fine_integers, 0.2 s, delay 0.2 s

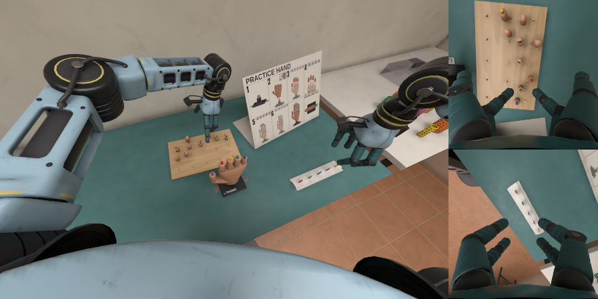R 390 -319 201, 0 0 -100, 100 -4 0, 45, tips 19 -31 131, 19 31 131, -19 31 131, -19 -31 131. L 530 125 119, -13 23 -96, 89 45 -2, 112, tips 19 84 122, 19 -84 122, -19 -24 131, -19 24 131. Base. Camera 124 6 568, 55 6 -83, 10 -99 0
39031,-31858,20093,22662,21711,28,4543,1875,-3053,13069,1857,3111,13101,-1857,3111,13122,-1857,-3077,13107,53007,12456,11933,-15193,-24676,-1875,11170,1860,8397,12176,1857,-8368,12184,-1857,-2403,13089,-1857,2393,13074,0,0,0

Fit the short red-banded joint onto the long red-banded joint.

39029,-31870,20081,22671,21719,27,4547,1874,-3116,13050,1857,3174,13124,-1857,3167,13125,-1857,-3120,13096,54766,13913,6923,-15088,-24872,-2023,11170,1859,8404,12172,1857,-8326,12194,-1857,-2444,13099,-1857,2386,13079,4,-11,-3
